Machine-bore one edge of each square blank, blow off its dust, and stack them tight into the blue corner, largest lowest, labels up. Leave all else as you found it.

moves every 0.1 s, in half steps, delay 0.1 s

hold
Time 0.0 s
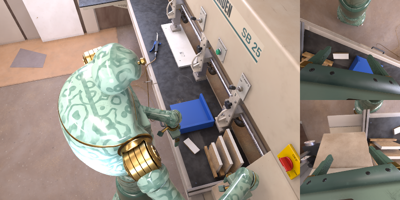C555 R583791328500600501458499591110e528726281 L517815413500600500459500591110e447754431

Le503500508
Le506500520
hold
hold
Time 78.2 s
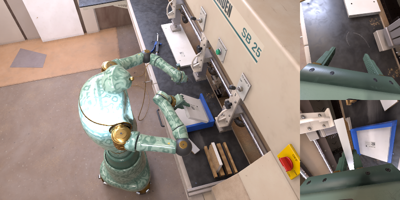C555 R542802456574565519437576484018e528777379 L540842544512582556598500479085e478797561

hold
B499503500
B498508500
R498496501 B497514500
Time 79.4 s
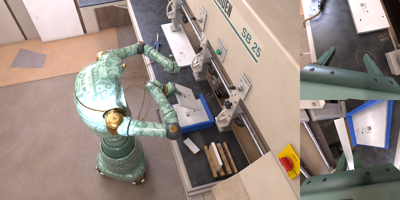C555 R529802483574565519437576484018e515777406 L527842571512582556598500479085e465797588

R497496499 B488553500
B488555500
B488556500
B488557500
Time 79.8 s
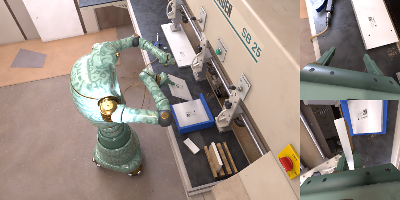C555 R520802501574565519437576484018e507777421 L518842589512582556598500479085e458797603

B488556500
B488556500
B488555500
B489553500
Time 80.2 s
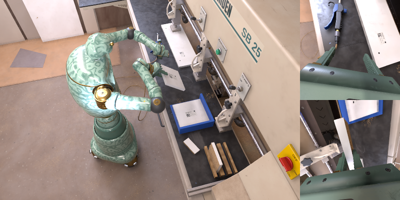C555 R509802526574565519437576484018e494777448 L507842613512582556598500479085e445797630

B489550500
B490547500
B491543500
B492539499
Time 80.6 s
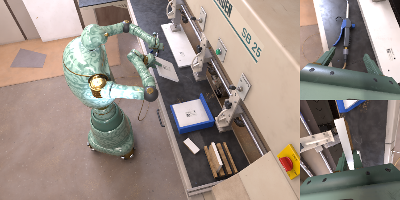C555 R500802544574565518437576484018e485777467 L498842632512582556598500479085e436797649

B492535500
B493530500
B494525500
B496520500
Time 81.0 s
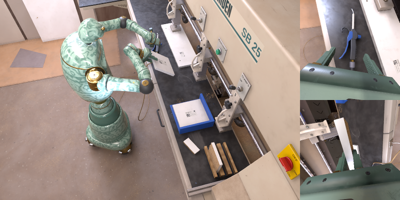C555 R494802556574565518437576484018e479777479 L492842644512582556598500479085e430797661

B497514500
B498508500
hold
hold
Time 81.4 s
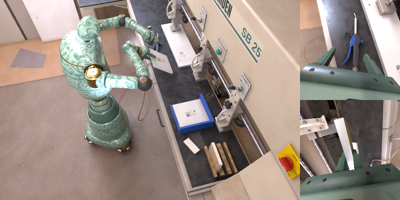C555 R492802560574565518437576484018e477777482 L490842648512582556598500479085e428797664

hold
hold
hold
hold
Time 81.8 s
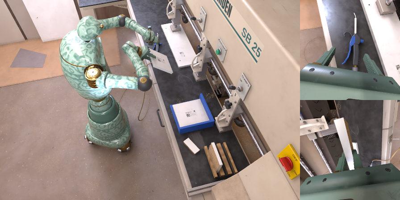C555 R492802560574565518437576484018e477777482 L490842648512582556598500479085e428797664

hold
R518524479502484492500
R537552458502468485500
R545572439505470478500
R537574439509480473500
